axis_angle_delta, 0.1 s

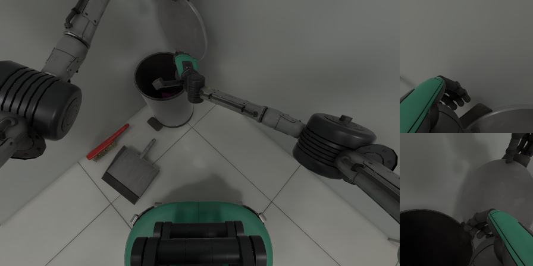R 709 77 416, 33 28 -90, 93 4 36, 66, tips 15 6 125, 21 87 125, 4 87 125, -12 88 122, -27 89 109. L 866 49 612, 40 -21 -89, -66 61 -44, 45, tips 15 -17 124, 21 -77 125, 4 -77 125, -12 -77 122, -27 -80 109. Camera 287 -1 960, 31 -1 -95, -1 -100 1

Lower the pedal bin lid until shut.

right position: -2.2 -4.7 1.4; rotation: 0.51 -0.17 -0.85 2.9; gripper: 6.6; thumb: 0.0 0.0 0.0; index: 0.0 0.1 0.0; middle: 0.0 0.1 0.0; ring: 0.0 0.0 0.0; little: 0.0 0.1 0.0
left position: 0.0 0.0 0.0; thumb: 0.0 0.0 0.0; index: 0.0 -0.1 0.0; ring: 0.0 0.0 0.0; little: 0.0 -0.1 0.0
